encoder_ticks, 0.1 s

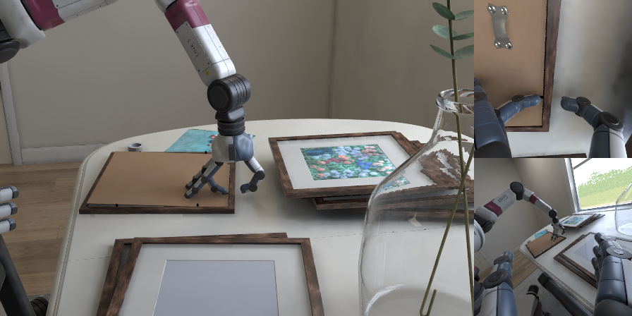R joints 141 14 -2 95 -110 89 136, 568 -107 1038, -7 99 -7, 97 5 -24, 126, tips 0 -75 145, 23 74 147, 0 74 147, -23 74 147. L joints 141 45 -2 91 134 33 36, 536 513 772, 5 2 -100, 82 58 5, 29, tips 0 20 128, 23 -105 126, 0 -26 131, -23 -104 128. Torso joints 145. Camera 1219 -435 1333, -54 75 -38, 81 58 -1
3658,2212,2026,3132,794,3066,3600,126,0,-75,145,23,74,147,0,74,147,-23,74,147,3651,2557,2030,3078,3574,2425,2455,29,0,20,128,23,-105,126,0,-26,131,-23,-104,128,145

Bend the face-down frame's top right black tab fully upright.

3660,2212,2026,3133,794,3065,3601,126,0,-75,145,23,74,147,0,74,147,-23,74,147,3663,2520,1982,3125,3539,2336,2514,12,0,19,127,23,-98,133,0,-18,127,-23,-98,133,144
